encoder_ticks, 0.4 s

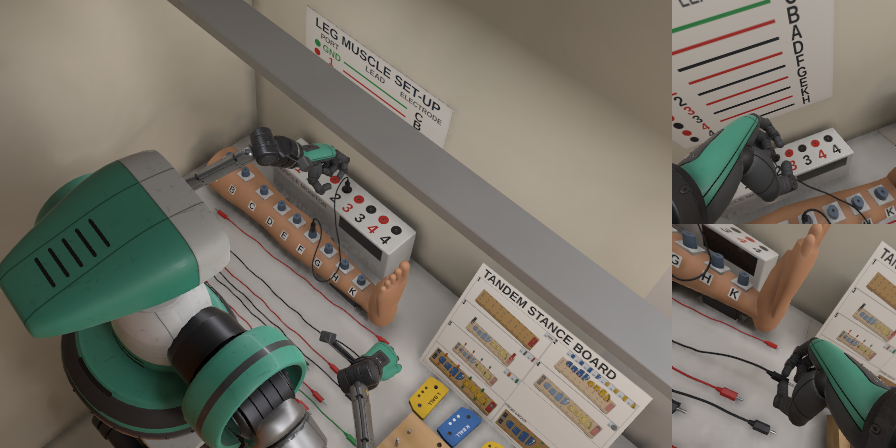R joints -1 58 -42 121 10 -48 67, 356 -185 884, 0 18 -98, 100 -1 0, 1, tips 18 34 106, 19 56 108, 7 44 67, -10 40 59, -21 39 54. L joints 23 28 -21 109 31 -67 38, 541 128 1086, 15 -39 -91, -99 -3 -15, 12, tips 18 -28 106, 17 -66 108, 7 -43 74, -10 -40 66, -22 -39 59. Torso joints 417. Base. Camera -256 -584 2420, 44 38 -81, 71 -70 6
2041,2709,1570,3420,2162,1500,2813,1,18,34,106,19,56,108,7,44,67,-10,40,59,-21,39,54,2311,2371,1813,3286,2405,1285,2482,12,18,-28,106,17,-66,108,7,-43,74,-10,-40,66,-22,-39,59,417,0,0,2048

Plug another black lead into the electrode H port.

2049,2780,1639,3504,2354,1599,2848,0,18,40,103,20,49,105,7,44,64,-10,41,58,-21,40,52,2231,2412,1850,3399,2592,1350,2370,11,18,-28,106,17,-66,108,7,-44,73,-10,-40,66,-21,-39,59,417,0,0,2048
